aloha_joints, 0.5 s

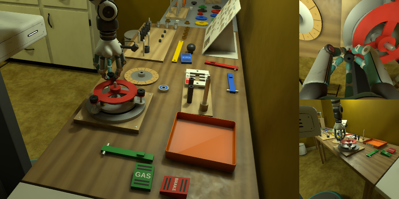R joints -33 30 125 0 25 169, 405 229 105, 0 0 -100, -71 -70 1, 34, tips 0 -25 147, 23 -8 147, 15 21 147, -15 20 147, -24 -8 147. Torso joints 754. Camera 787 -616 613, -21 80 -56, 96 27 2
[-0.584, 0.520, 2.189, 0.002, 0.436, 2.942, 0.22, 0.000, -0.025, 0.147, 0.023, -0.008, 0.147, 0.015, 0.021, 0.147, -0.015, 0.020, 0.147, -0.024, -0.008, 0.147, 0.754]

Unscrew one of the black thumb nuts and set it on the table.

[-0.585, 0.516, 2.196, -0.006, 0.427, 2.565, 0.06, 0.000, -0.015, 0.143, 0.009, -0.003, 0.141, 0.007, 0.010, 0.142, -0.007, 0.009, 0.142, -0.010, -0.003, 0.142, 0.754]
